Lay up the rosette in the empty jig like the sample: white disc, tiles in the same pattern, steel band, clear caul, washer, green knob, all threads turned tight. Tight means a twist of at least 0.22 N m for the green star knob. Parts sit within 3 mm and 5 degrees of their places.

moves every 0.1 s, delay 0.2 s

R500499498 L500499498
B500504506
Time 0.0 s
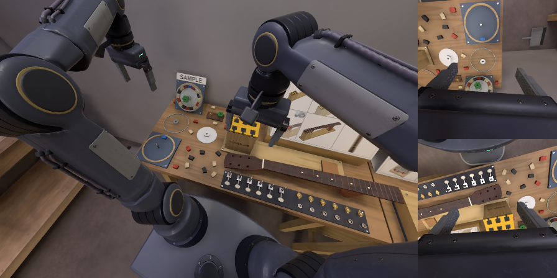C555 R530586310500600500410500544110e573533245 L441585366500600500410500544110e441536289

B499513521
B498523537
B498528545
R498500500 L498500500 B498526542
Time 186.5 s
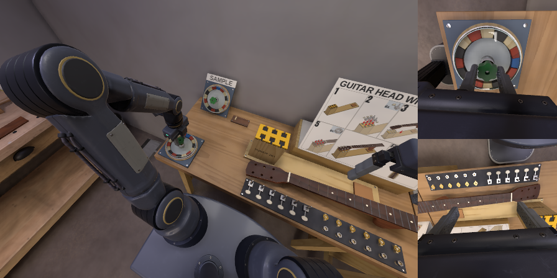C555 R598586275500600500410500544110e581539199 L468650349500600500557500582036e447536297

L500499499500532500500
L500499499500533500500
L500499499501533500500
L500500500501532500500
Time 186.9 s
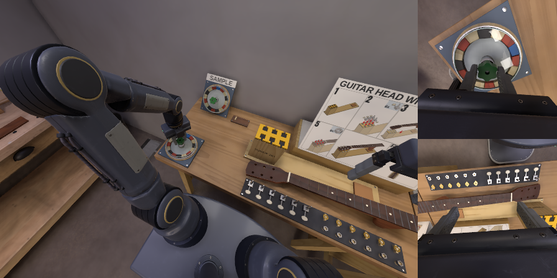C555 R598586275500600500410500544110e581539199 L468650349500600500589500547036e446536298

L500500500500531500500
L500499499500519500500
L500499499500508500500
hold
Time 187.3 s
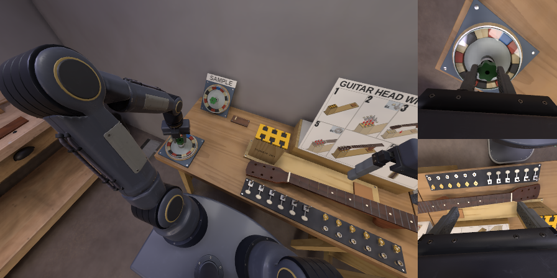C555 R598586275500600500410500544110e581539199 L468650349500600500600500501035e446537298

hold
L500499499500501500517
hold
hold
hold
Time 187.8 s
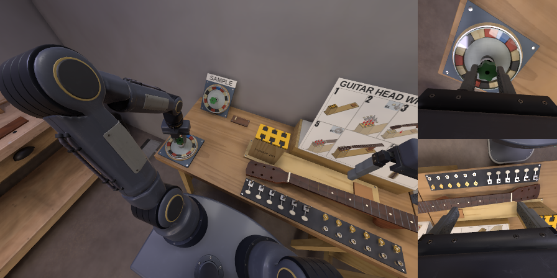C555 R598586275500600500410500544110e581539199 L468650349500600500600500495035e446537298

hold
hold
L499498500
L499488499
L500477498
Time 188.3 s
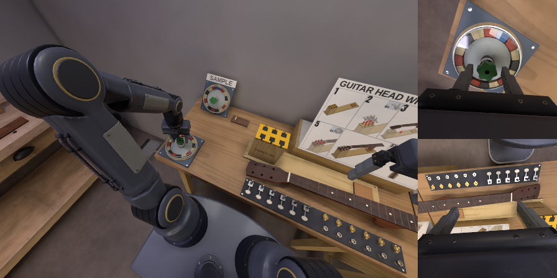C555 R598586275500600500410500544110e581539199 L468650349500600500600500495052e446537298

L501469496
L502463494
L502461491
L503461490
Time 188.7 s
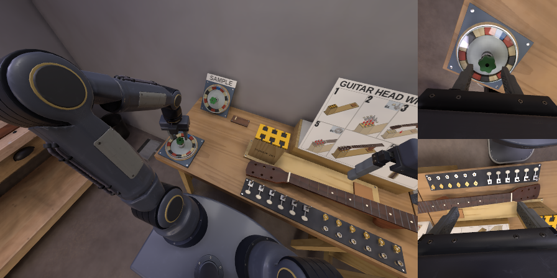C555 R598586275500600500410500544110e581539199 L468641348500600500600500494052e443536291

L502469491
L502479494
L501490497
hold
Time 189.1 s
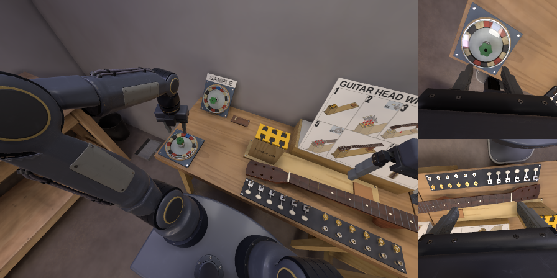C555 R598586275500600500410500544110e581539200 L469625345500600500600500494052e438535280

hold
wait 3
L499500500
hold
L500500500
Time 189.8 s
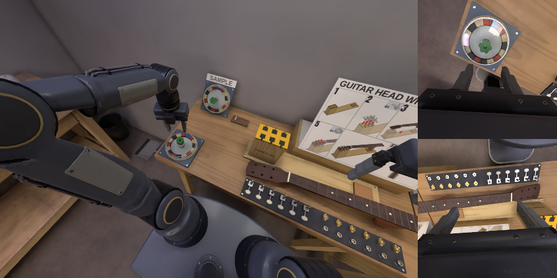C555 R598586275500600500410500544110e581539199 L470623344500600500600500494052e438536279

hold
hold
hold
hold
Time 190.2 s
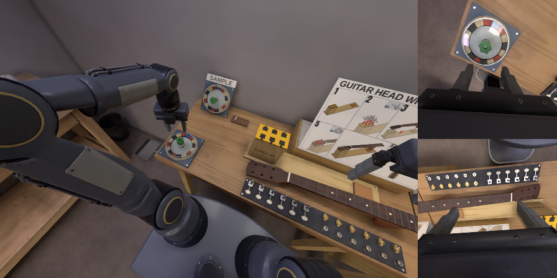C555 R598586275500600500410500544110e581539199 L470623344500600500600500495052e438536279

hold
hold
hold
hold
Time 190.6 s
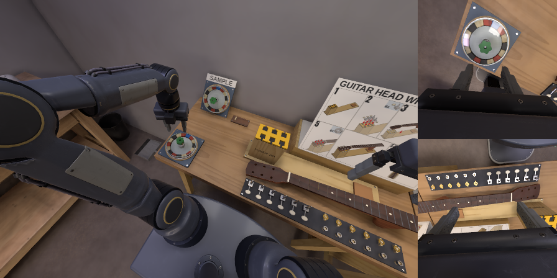C555 R598586275500600500410500544110e581539199 L470623344500600500600500494052e438536279

done
